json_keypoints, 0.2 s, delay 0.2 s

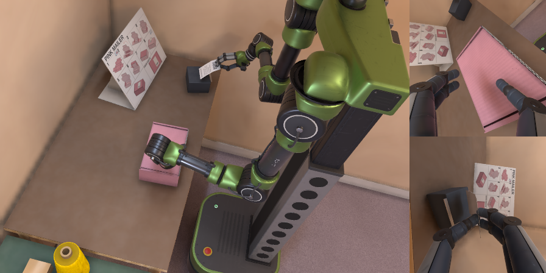R 322 -523 163, 90 24 -37, 35 10 93, 0, tips 0 -5 144, 12 7 146, -12 7 146. L 449 29 146, 19 -73 -66, -60 44 -66, 65, tips 0 42 145, 12 -41 147, -12 -40 146. Base. Camera 303 877 1372, 0 -62 -79, -97 -18 14
{"right": {"points": [214.3, -551.7, 207.4, 318.6, -523.7, 154.1, 325.7, -521.7, 172.7], "thumb": [0.0, -4.6, 143.8], "index": [11.5, 6.6, 145.9], "middle": [-11.5, 6.8, 145.9]}, "left": {"points": [426.6, 116.2, 224.9, 423.2, 47.7, 117.7, 474.7, 9.9, 174.1], "thumb": [0.0, 41.8, 145.4], "index": [11.5, -40.6, 146.6], "middle": [-11.5, -40.5, 146.4]}, "base": [0.0, 0.0, 0.000]}

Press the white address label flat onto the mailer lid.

{"right": {"points": [301.5, -472.3, 202.0, 405.5, -449.1, 145.9, 413.4, -447.9, 164.7], "thumb": [0.0, 16.5, 130.8], "index": [11.5, -13.3, 135.0], "middle": [-11.5, -12.5, 136.2]}, "left": {"points": [481.0, 97.1, 249.3, 481.6, 52.5, 130.0, 493.4, -12.0, 184.8], "index": [11.5, -41.1, 146.6], "middle": [-11.5, -40.8, 146.4]}, "base": [0.0, 0.1, 0.000]}
